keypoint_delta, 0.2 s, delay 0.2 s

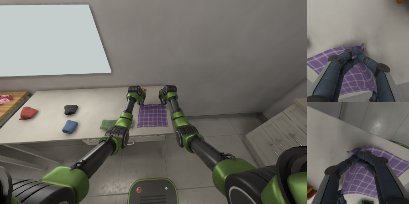R 85 744 633, 0 100 1, 50 1 -87, 0, tips 0 -9 146, 12 5 147, -12 5 147. L -104 742 625, -1 100 0, 45 0 90, 0, tips 0 8 146, 12 -5 147, -12 1 146. Base. Head -3 49. Camera 1600, 0 75 66, 100 0 0

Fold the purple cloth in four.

R500491498500500501500500501t500515493i500490495m500491496 L498492498501499503501499503t500486494i500512494m500508496 B500500500 E499501
